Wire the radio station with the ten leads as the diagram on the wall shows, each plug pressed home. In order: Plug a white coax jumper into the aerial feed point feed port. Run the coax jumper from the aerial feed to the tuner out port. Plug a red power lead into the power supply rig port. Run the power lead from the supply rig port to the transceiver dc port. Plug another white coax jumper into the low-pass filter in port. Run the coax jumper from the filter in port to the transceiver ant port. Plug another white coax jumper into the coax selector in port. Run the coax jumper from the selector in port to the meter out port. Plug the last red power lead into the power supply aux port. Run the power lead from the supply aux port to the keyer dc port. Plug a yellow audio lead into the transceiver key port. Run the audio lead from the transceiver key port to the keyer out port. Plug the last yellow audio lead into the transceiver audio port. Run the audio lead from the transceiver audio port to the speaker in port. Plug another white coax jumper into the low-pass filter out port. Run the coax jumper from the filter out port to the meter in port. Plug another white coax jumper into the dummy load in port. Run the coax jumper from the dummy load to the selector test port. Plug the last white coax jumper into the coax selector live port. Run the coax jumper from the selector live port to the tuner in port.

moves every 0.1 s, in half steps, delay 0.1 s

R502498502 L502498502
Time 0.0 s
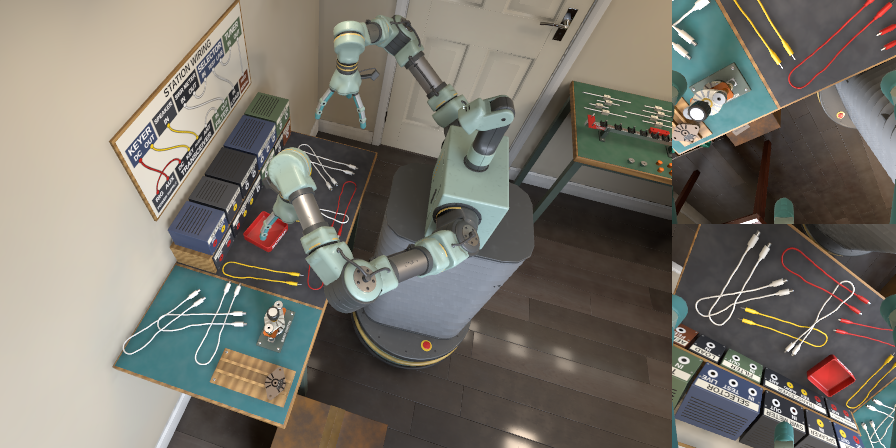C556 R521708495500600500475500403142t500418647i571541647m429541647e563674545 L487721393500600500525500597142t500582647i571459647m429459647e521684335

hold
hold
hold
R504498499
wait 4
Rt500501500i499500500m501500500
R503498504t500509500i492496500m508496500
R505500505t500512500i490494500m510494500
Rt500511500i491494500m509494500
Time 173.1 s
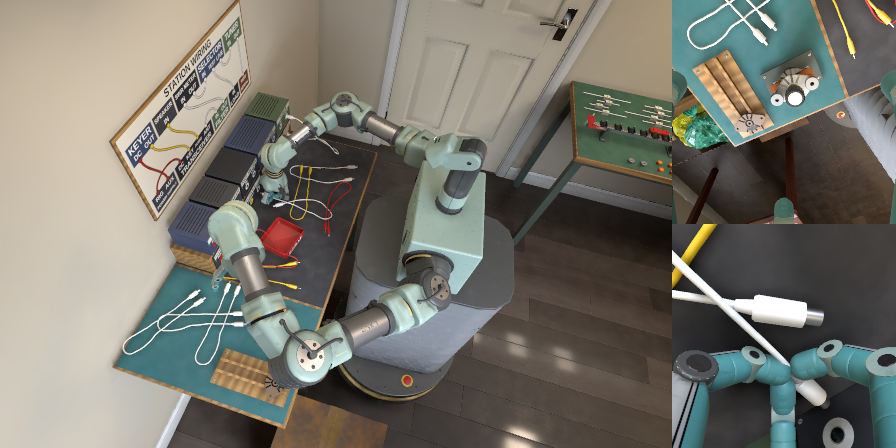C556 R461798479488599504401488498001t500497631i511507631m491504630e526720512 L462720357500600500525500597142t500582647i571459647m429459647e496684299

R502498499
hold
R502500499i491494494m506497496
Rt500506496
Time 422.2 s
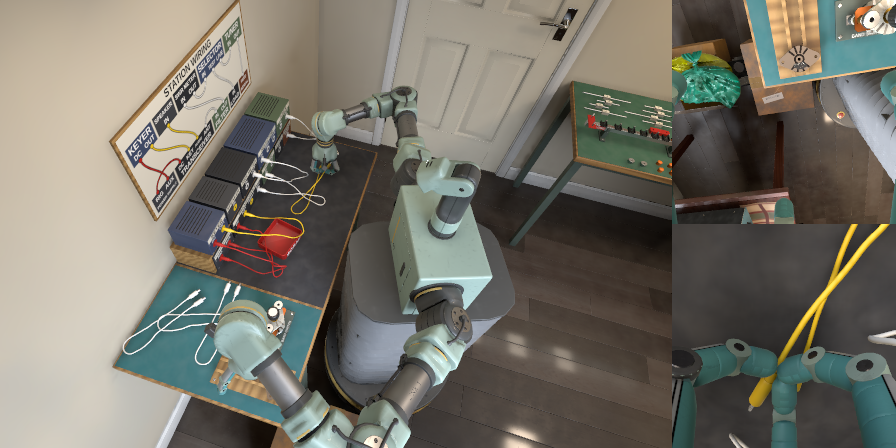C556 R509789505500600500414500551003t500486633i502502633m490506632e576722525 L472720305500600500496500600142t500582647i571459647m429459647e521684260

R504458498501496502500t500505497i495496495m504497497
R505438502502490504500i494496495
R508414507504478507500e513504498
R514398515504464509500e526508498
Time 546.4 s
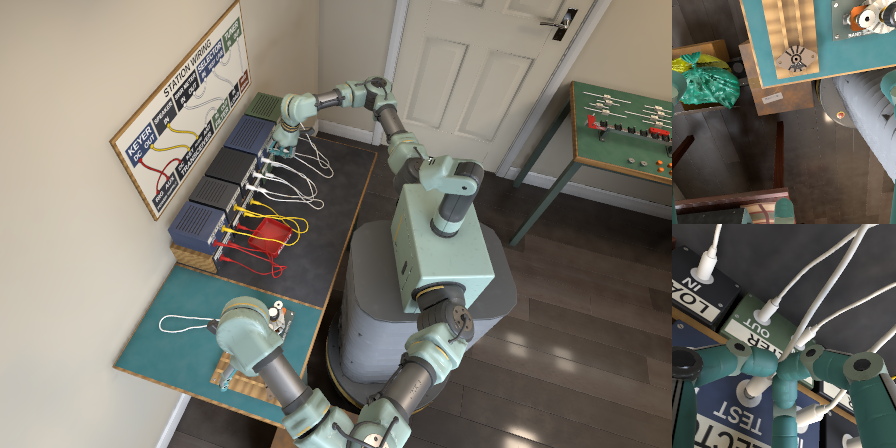C556 R468768506473596509482504402001t500486633i503501635m493505635e551713523 L472720307500600500497500600142t500582647i571459647m429459647e521683261

R493496495501502506500t500506496i491496492
R493494495504504516500t500507496i490495492m510494492
R495494498506506526500i489495491m511493491
R496494500507506532500t500508495i489494491m512493491
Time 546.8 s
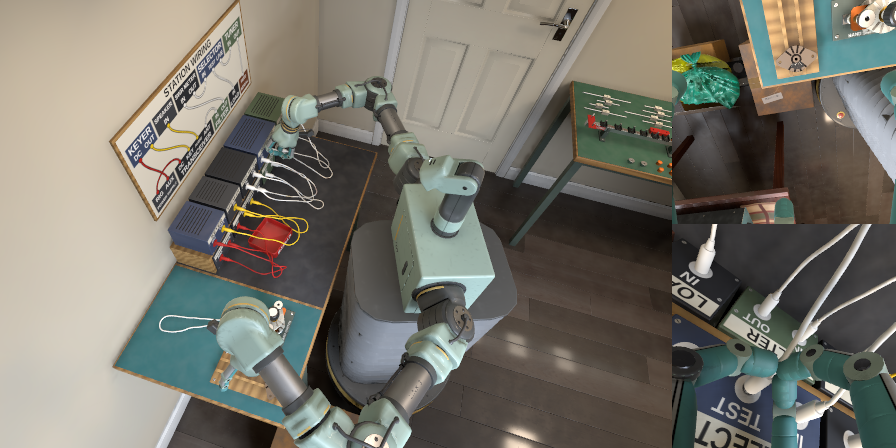C556 R467768505466593511480504402001t500487633i503501634m493505635e553713524 L472720307500600500497500600142t500582647i571459647m429459647e521683261

R494494501506506530500i488494490m512493490
R491494500505504524500t500509495m513492490
R489494501503502514500t500509494i487494489m513492489
R487494502t500510494i486493489m514492489
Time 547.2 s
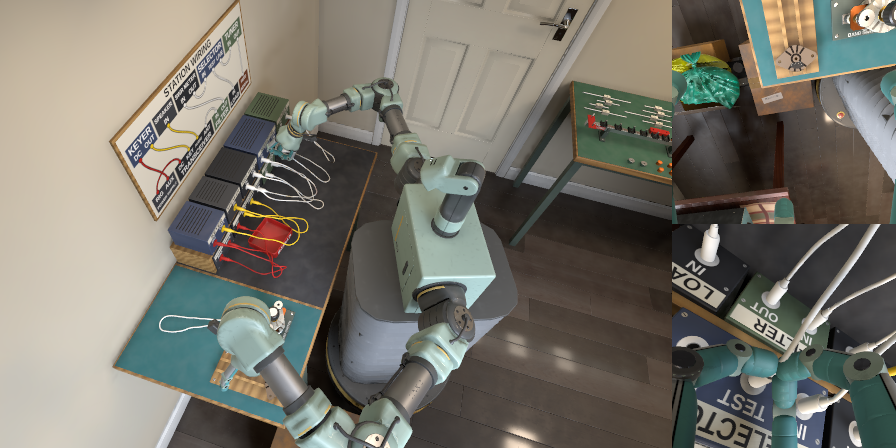C556 R466767506454587515476504403000t500487633i503500634m493504634e557715525 L473720307500600500497500600142t500582647i571459647m429459647e521683261

R488494504t500510493i485493488m514491488
Rt500511493i485493487m515491487
R492496502t500511492i484493486
Rt500512492i483492486m516491486
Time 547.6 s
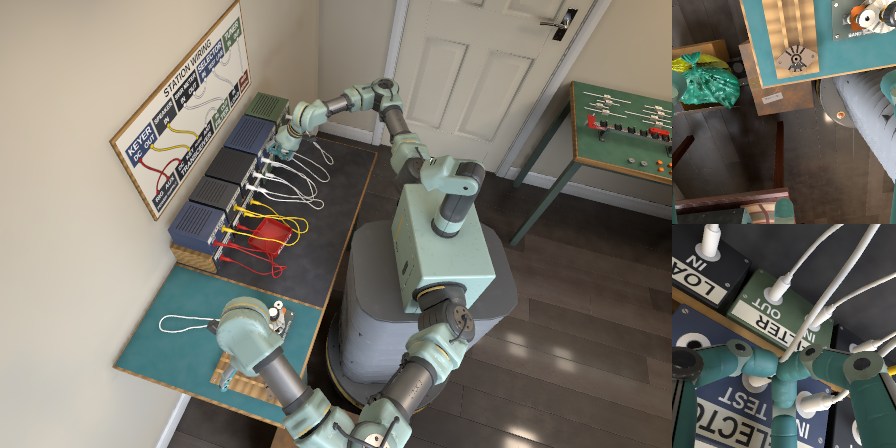C556 R465768506453587515476504403000t500487633i503500633m494504634e557715525 L472720307500600500497500600142t500582647i571459647m429459647e521683261

Ri483492485m517490485
Rt500513491i482492484
Ri482491484m518490484
Rt500514490i481491483m518489483
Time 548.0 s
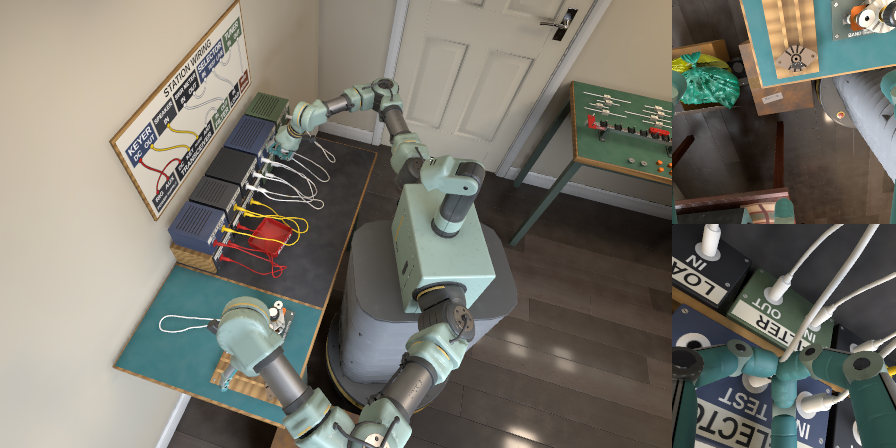C556 R465768506453587515476504403000t500487633i503500633m494504634e557715525 L472720307500600500497500600142t500582647i571459647m429459647e521683261

R496494500t500513491i482492484m517490484
R499494498t500507494i491497490m509495490
R503494496t500498498i505505497m496502497
Rt500493500i514510500m489506499
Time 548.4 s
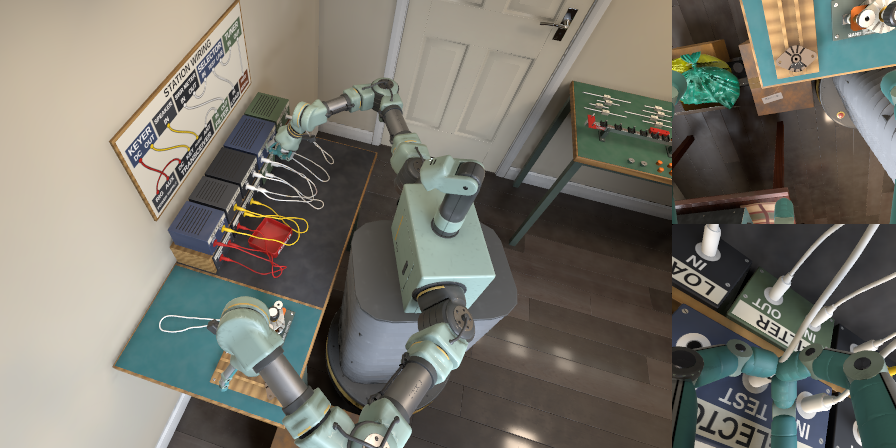C556 R465768506453587515476504403003t500485632i505502631m492505632e557715525 L472720307500600500497500600142t500582647i571459647m429459647e521683261

R504490496t500493500i515510500
R511486495t500494500i515509501
R517480494500500500500t500498500i505503501
R527472491498500492500
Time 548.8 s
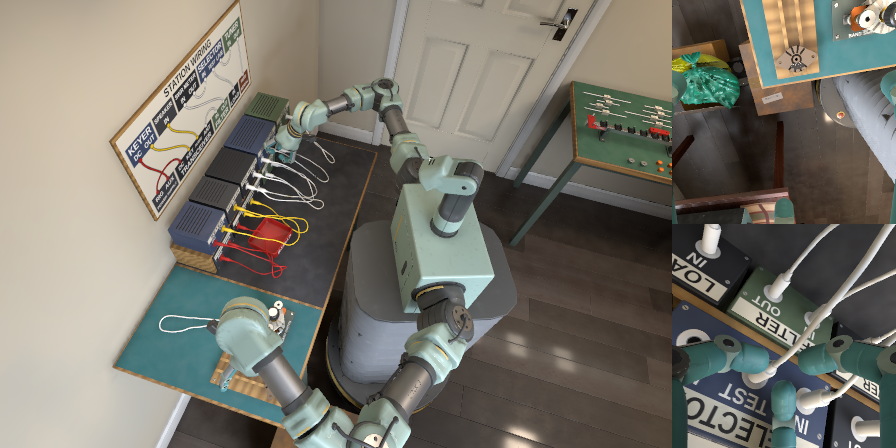C556 R466766505453587515476504403025t500479632i519511632m483509632e558715525 L472720307500600500497500600142t500582647i571459647m429459647e521683261

R539466485496500484500t500501500
R549462468493498472500i499499500
R549468446493492468500
R528480414496484470500
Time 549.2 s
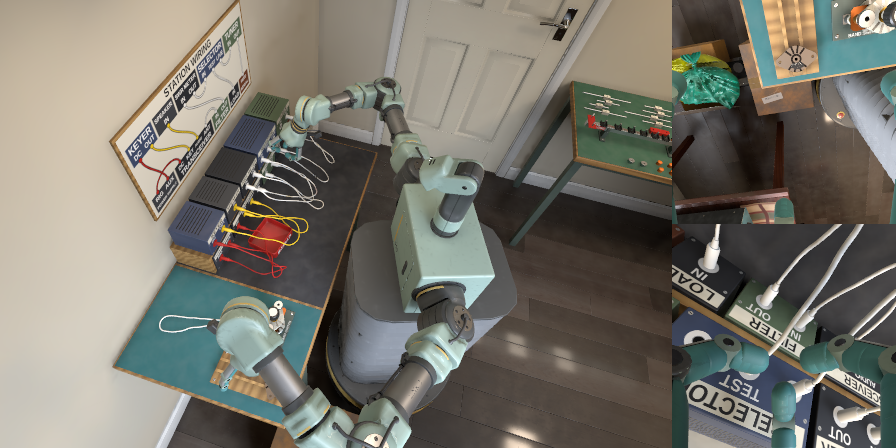C556 R473761501464593511478503403024t500480632i518510633m483510633e557714525 L472720307500600500497500600142t500582647i571459647m429459647e521683261

R504494388502474477500
R484504367504468482500e392464467
R478510359506466486500
R474510356505466488500
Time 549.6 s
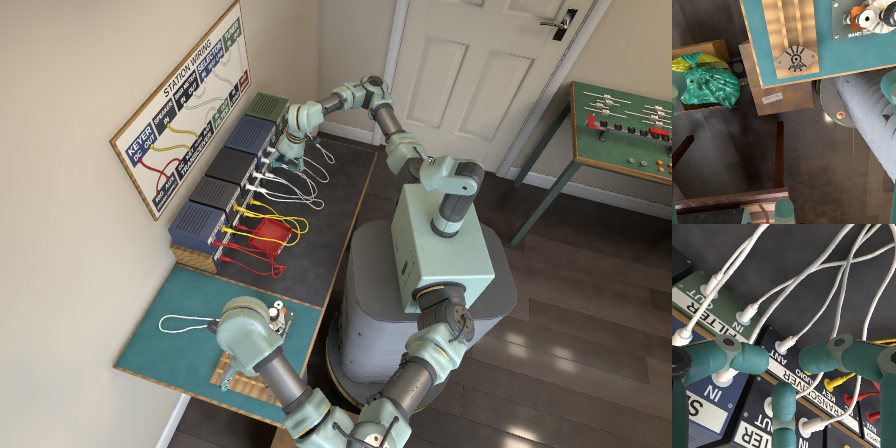C556 R472761480474596508495507400024t500480632i518510633m483510633e542709520 L472720307500600500497500600142t500582647i571459647m429459647e521684261

R474510356505464488500
R473510354505464488500
R472510355504464489500
R472510355504464489500
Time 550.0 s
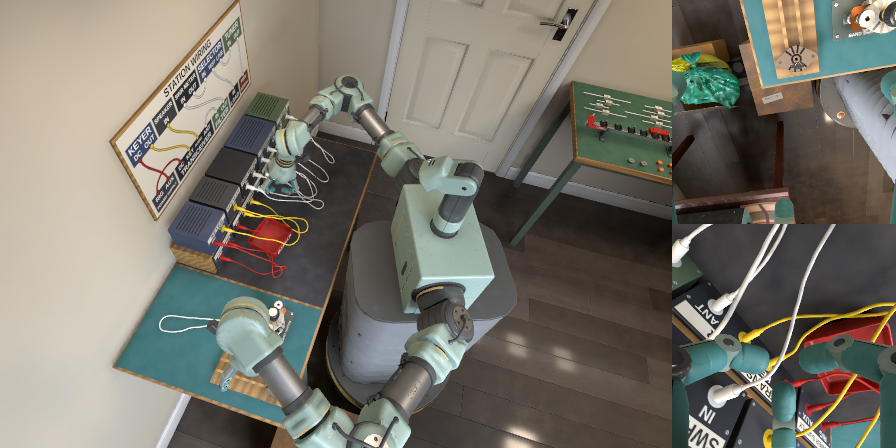C556 R468764455479598507517510402024t500480632i518510633m483510633e521703509 L472720307500600500497500600142t500582647i571459647m429459647e521683261

R472512355504464489500
R470512356502464490500
R465510359502464490500
R459510362502464490500
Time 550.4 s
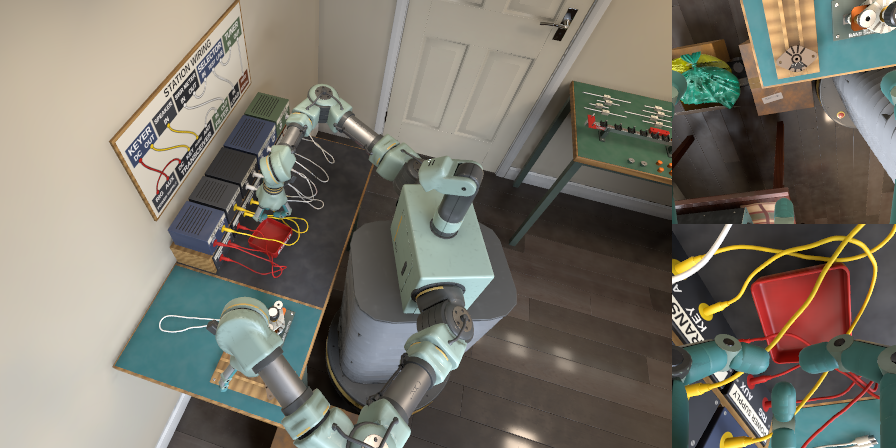C556 R462766431485599505538510408024t500480632i518510633m483510633e502701491 L472720306500600500497500600142t500582647i571459647m429459647e521683261

R455510362500464491500
R453512362500464491500
R449512364500464491500
R449512364500464491500
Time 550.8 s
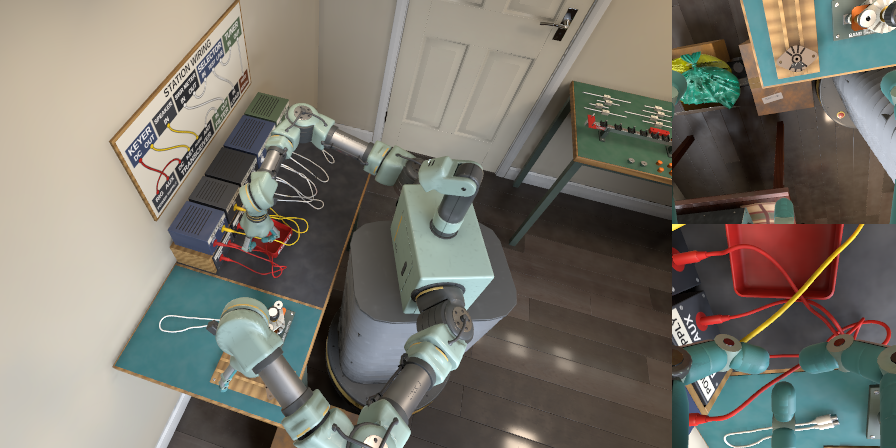C556 R454768407490600503557508418024t500480632i518510633m483510633e489703469 L472720306500600500497500600142t500582647i571459647m429459647e521683261

R449510364499464494500
R451510363498464492500
R450512366498464492500
R451512368498464492500
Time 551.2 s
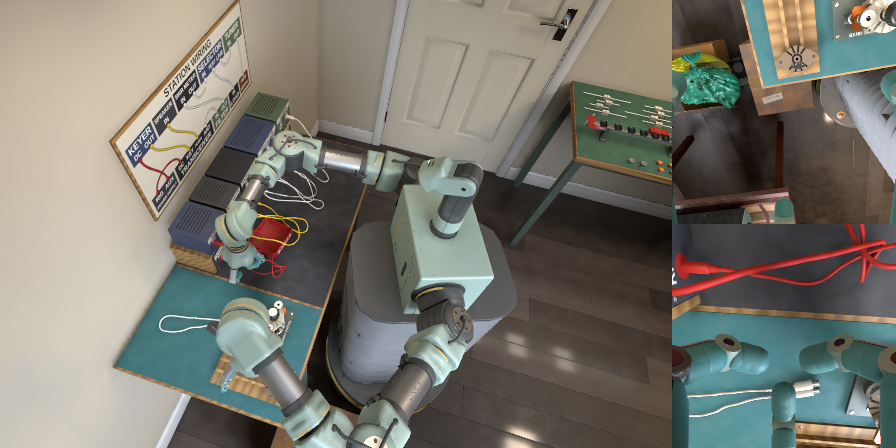C556 R445771383496600501574504433024t500480632i518510633m483510633e482708444 L472720306500600500497500600142t500582647i571459647m429459647e521683261

R453510376497466495500
R463506400496472497500
R476504429496480497500
R487502466
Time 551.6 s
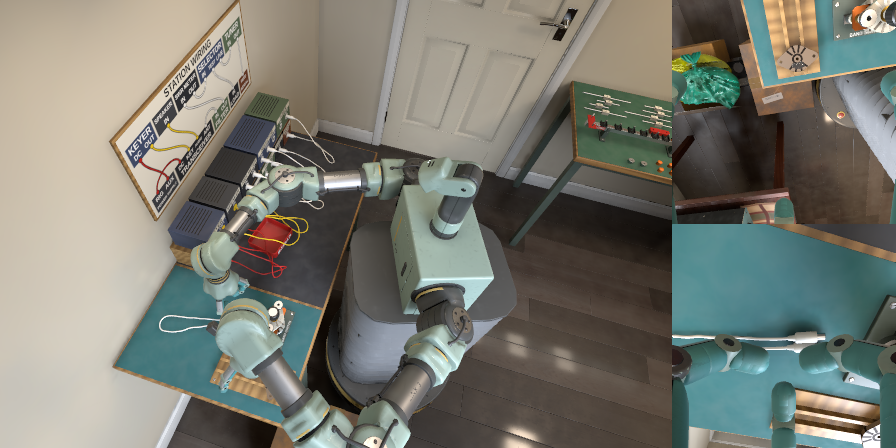C556 R438773364500600499585500447024t500480632i518510633m483510633e482713420 L472721306500600500497500600142t500582647i571459647m429459647e521683261

R496500488
hold
hold
R502496504501500502500
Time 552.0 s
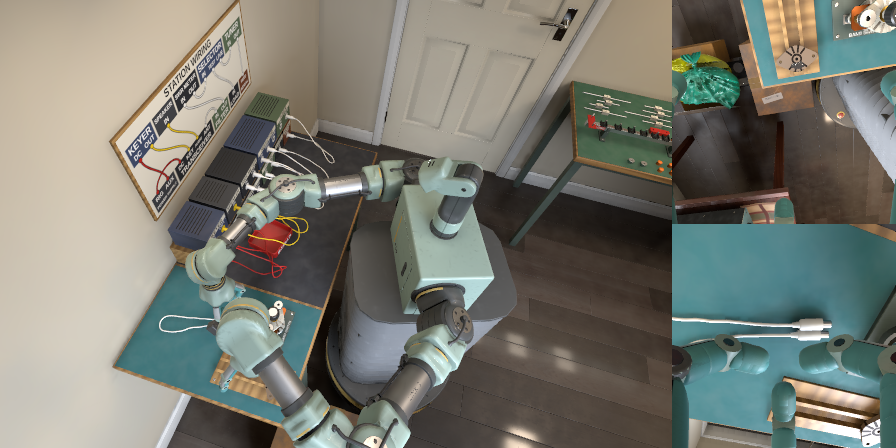C556 R437773362500600499586499448024t500480632i518510633m483510633e483714417 L472720306500600500497500600142t500582647i571459647m429459647e521683261

hold
R504514503
R505540502502500499500
R505572502
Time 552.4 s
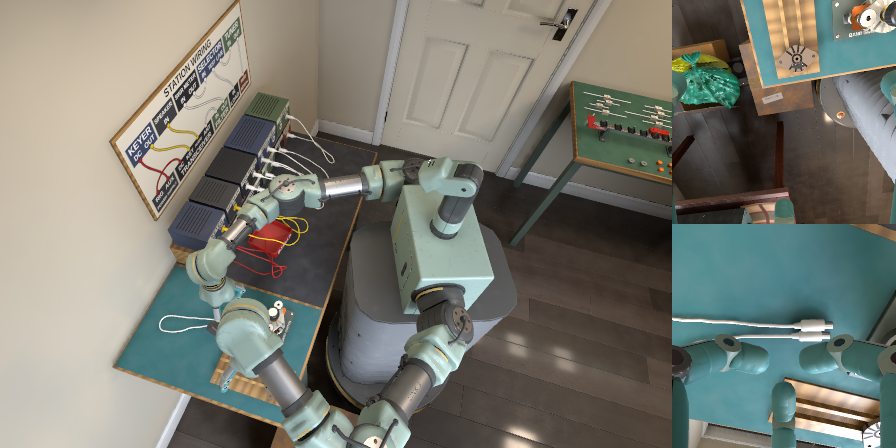C556 R437776362500600500586500448024t500480632i518510633m483510633e483716417 L472720306500600500497500600142t500582647i571459647m429459647e521683261

R505592502
R504588503501500502500
R505572502
R505550502
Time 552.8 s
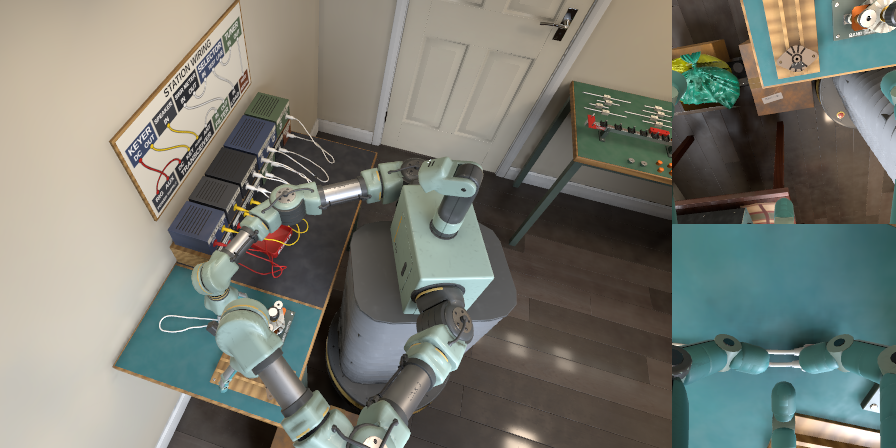C556 R437791362500600501586500448024t500480632i518510633m483510633e483725416 L472721306500600500497500600142t500582647i571459647m429459647e521683261

R505536502
R504526503
R503522505
R504516512e501506502
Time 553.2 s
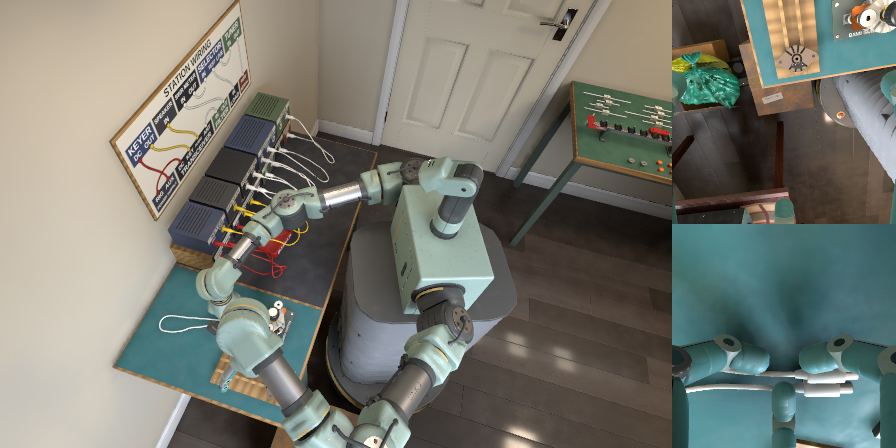C556 R437797362500600501586501448024t500480632i518510633m483509632e484729415 L472720306500600500497500600142t500582647i571459647m429459647e521683261

R506508517
R508500525
R508500529m499501501
R508500534
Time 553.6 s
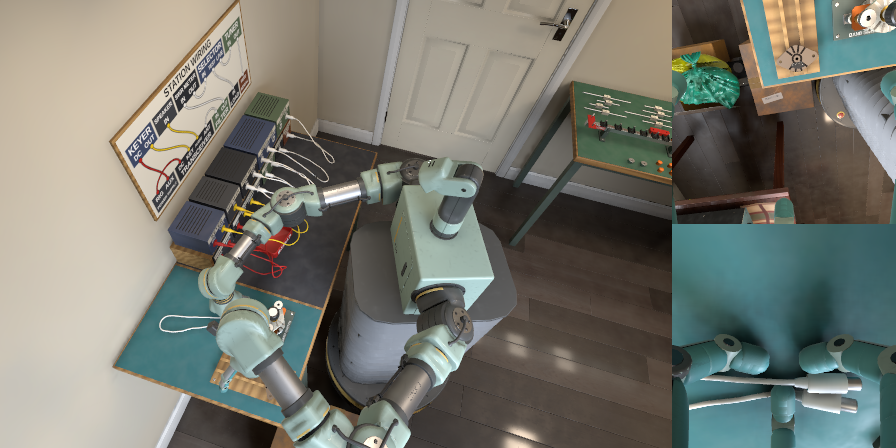C556 R438798365499600500586501448024t500480632i518510633m482509632e483728420 L472720306500600500497500600142t500582647i571459647m429459647e521683261

R510498533
R509492531
R508482525m501501500
R507466514500496500500
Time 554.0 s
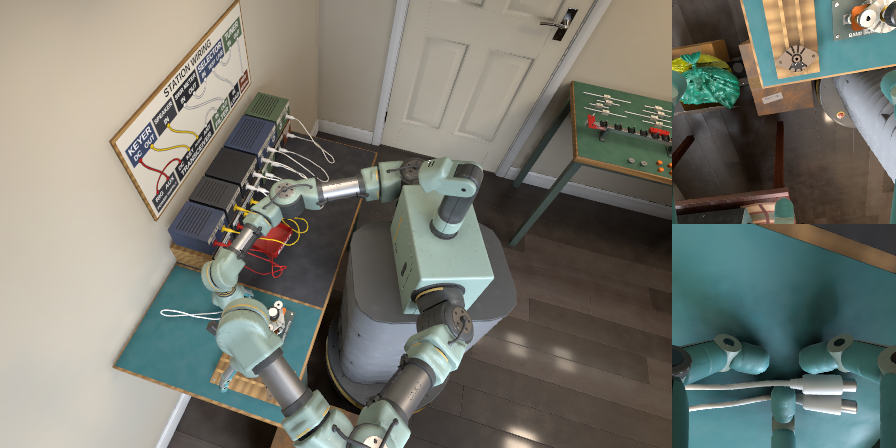C556 R439797370499600501586501448025t500480632i518510633m482510633e482728426 L472720306500600500497500600142t500582647i571459647m429459647e521683261

R504450504500490500500
R505444497500468500500m501499500
R505446497500440500500m500499500
R507452496500418500500
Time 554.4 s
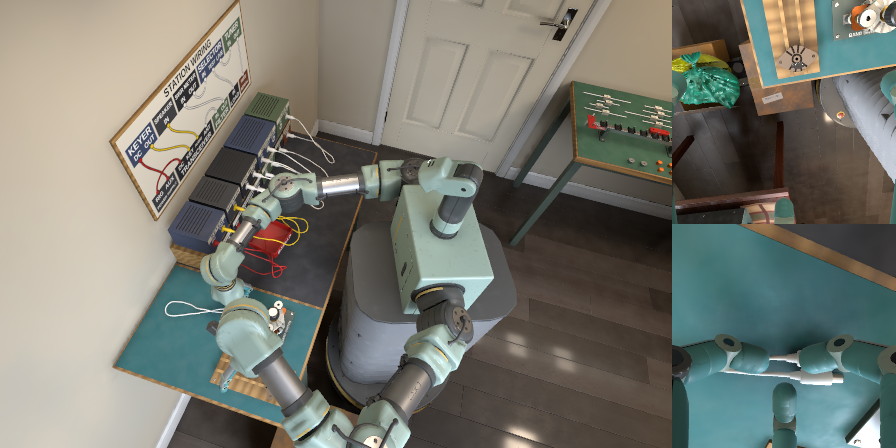C556 R440789370499600501593501463024t500480632i518510633m483510633e481724427 L472720306500600500497500600142t500582647i571459647m429459647e521683261

R507454496500406500500
R507454496500402500500
R508454498500402500500
R508454498500402500500
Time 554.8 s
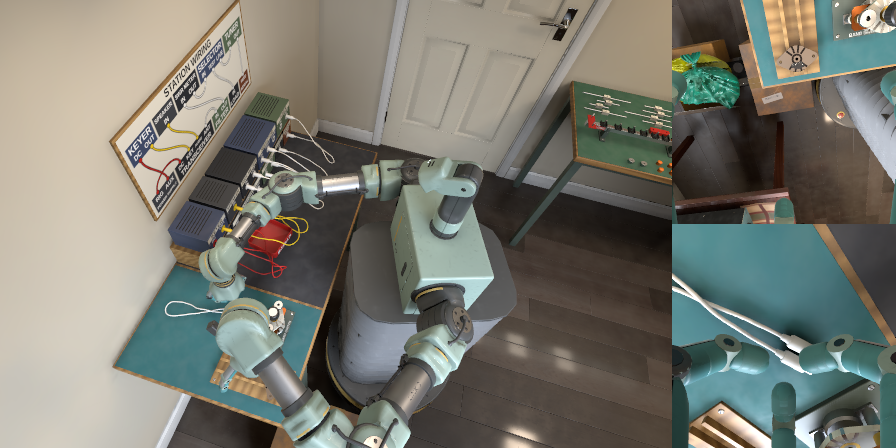C556 R440781369499600500597501525024t500480632i518510633m482510633e481723428 L472720306500600500497500600142t500582647i571459647m429459647e521683261

R508456498500402500500
R506458499500408500500
R506464499500420500500
R504474500500444500500
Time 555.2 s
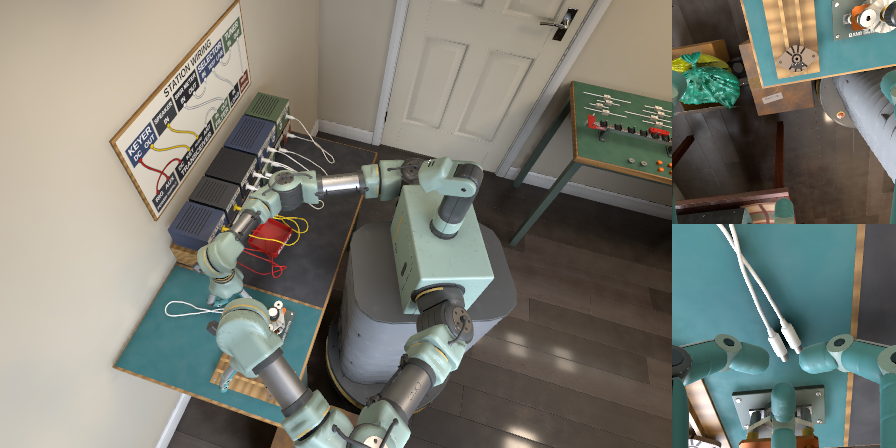C556 R441775369499600500574501567024t500480632i518510633m482510633e481722428 L472720306500600500497500600142t500582647i571459647m429459647e521683261

R504484500500470500500
hold
hold
hold
